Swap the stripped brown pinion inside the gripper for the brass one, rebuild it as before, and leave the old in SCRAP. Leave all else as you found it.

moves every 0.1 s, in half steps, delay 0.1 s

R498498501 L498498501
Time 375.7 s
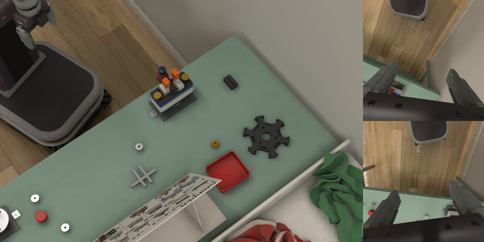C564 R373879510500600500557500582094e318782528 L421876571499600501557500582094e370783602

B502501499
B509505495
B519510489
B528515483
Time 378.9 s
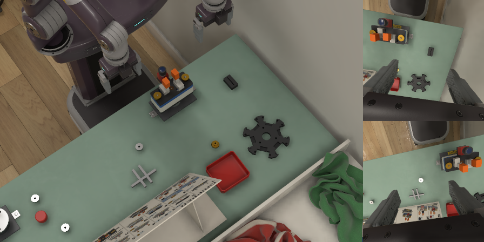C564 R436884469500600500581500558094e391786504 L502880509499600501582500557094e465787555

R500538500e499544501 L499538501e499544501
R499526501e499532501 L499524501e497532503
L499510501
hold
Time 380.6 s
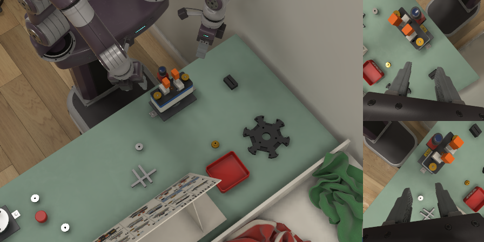C564 R445901475522596517597481483046e396796497 L493900505477596485514519597046e473797550

R523526519537568493500 L475534488504430537500
R525528518540566496500 L474534486507434537500
R523528517538558498500 L475534488508442536500
R522526515533548497500 L475534488507450531500
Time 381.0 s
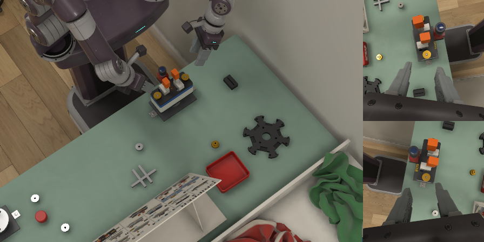C564 R450907478536589528576489436046e401800490 L488907502463589474462511592046e480801545

R516522512523534498500 L482526489505464523500
R511516509516522499500 L485520492504478516500
R504508507
L494502500
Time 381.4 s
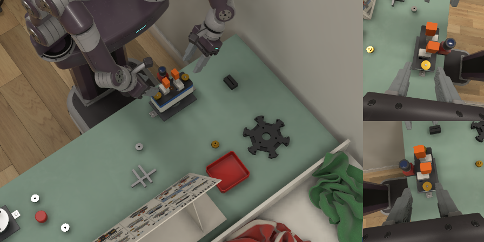C564 R454911480543584532560500420046e404803487 L484913500456584469441499581046e484805542

hold
hold
hold
hold
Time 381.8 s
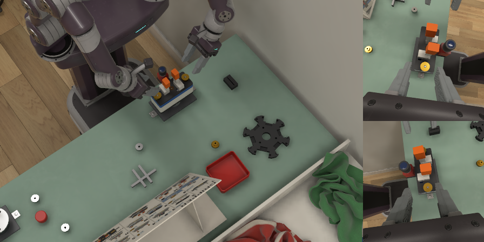C564 R454912481543584532560500420046e404803487 L484913500456584468441500581046e483804542

hold
R497498503 L499496501
hold
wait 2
R504506504
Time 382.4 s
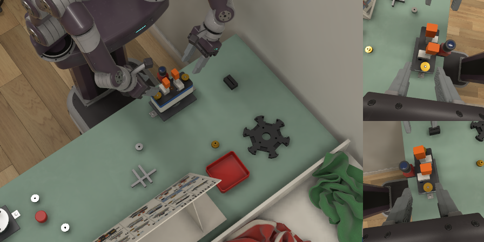C564 R454911481543584532560500420046e404803487 L484913500456584468441500581046e483804542

R508516509
R512532513501502499500
R518542516
R520544519
